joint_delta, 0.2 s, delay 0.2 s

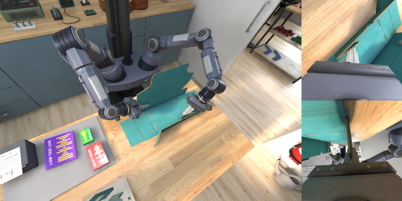R joints 15 32 3 100 47 69 51, 458 -108 66, -2 92 -40, -100 -2 1, 3. L joints 14 54 39 64 -22 70 -23, 594 77 40, -2 -50 -87, -68 -63 38, 0. Torso joints 387. Base. Camera 795 -349 714, -45 36 -82, 50 86 10

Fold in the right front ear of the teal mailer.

R499505498501494495496498 L687409589677592440458500 B500500500
